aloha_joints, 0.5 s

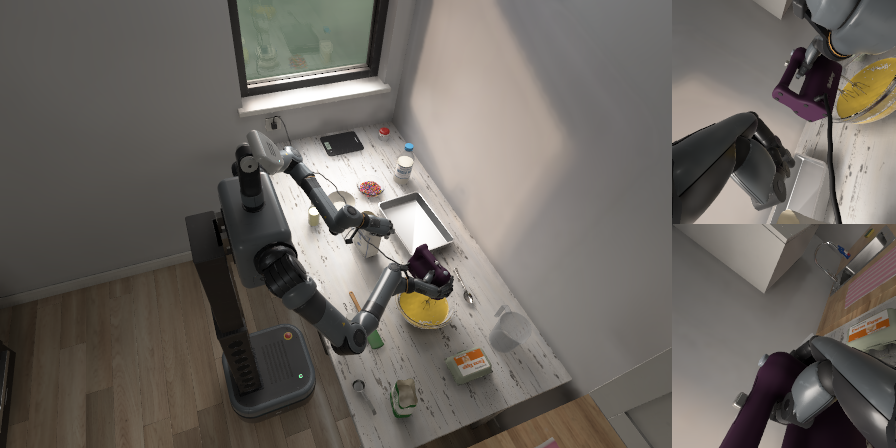R joints 28 40 -48 89 134 62 14, 701 -225 245, 96 29 3, 30 -95 -6, 27, tips 16 18 124, 25 63 123, 6 59 124, -16 80 120. L joints 41 46 -76 112 -13 -59 63, 565 28 235, 49 14 -86, -77 54 -35, 0, tips 23 -43 81, 23 -47 124, 6 -44 75, -13 -41 67. Torso joints 918. Base. Camera -48 -807 1552, 26 57 -78, 94 -35 6
[0.715, 0.806, -1.322, 1.960, -0.231, -1.034, 1.098, 0.00, 0.023, -0.043, 0.081, 0.023, -0.047, 0.124, 0.006, -0.044, 0.075, -0.013, -0.041, 0.067, 0.485, 0.694, -0.840, 1.549, 2.332, 1.085, 0.240, 0.28, 0.016, 0.018, 0.124, 0.025, 0.063, 0.123, 0.006, 0.059, 0.124, -0.016, 0.080, 0.120, 0.918, 0.000, 0.000, 0.000]

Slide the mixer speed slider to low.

[0.712, 0.808, -1.323, 1.967, -0.235, -1.038, 1.099, 0.00, 0.023, -0.044, 0.080, 0.023, -0.049, 0.125, 0.006, -0.044, 0.075, -0.013, -0.040, 0.067, 0.470, 0.650, -0.862, 1.630, 2.336, 1.168, 0.180, 0.13, 0.025, 0.051, 0.117, 0.023, 0.042, 0.116, 0.006, 0.056, 0.123, -0.019, 0.074, 0.120, 0.918, 0.000, 0.000, 0.000]
